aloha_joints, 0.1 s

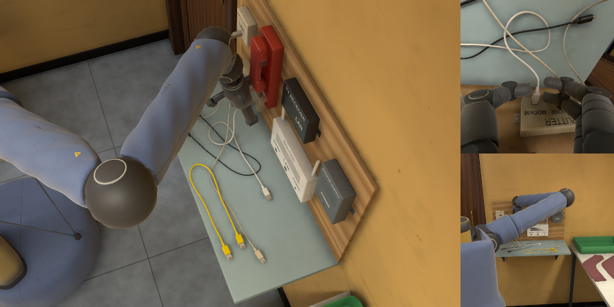R joints 7 107 -9 118 -63 8 53, 604 -637 71, 31 4 -95, 38 91 16, 18, tips 0 -21 159, 15 20 160, -15 20 160. Torso joints 566. Base. Camera -102 -1177 1238, 41 34 -85, 64 -77 0
[0.116, 1.876, -0.160, 2.056, -1.096, 0.131, 0.933, 0.12, 0.000, -0.021, 0.159, 0.015, 0.020, 0.160, -0.015, 0.020, 0.160, 0.566, 0.000, 0.000, 0.000]

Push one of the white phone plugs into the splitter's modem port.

[0.112, 1.875, -0.156, 2.057, -1.096, 0.128, 0.935, 0.06, 0.000, -0.016, 0.159, 0.015, 0.015, 0.160, -0.015, 0.016, 0.160, 0.566, 0.000, 0.000, 0.000]
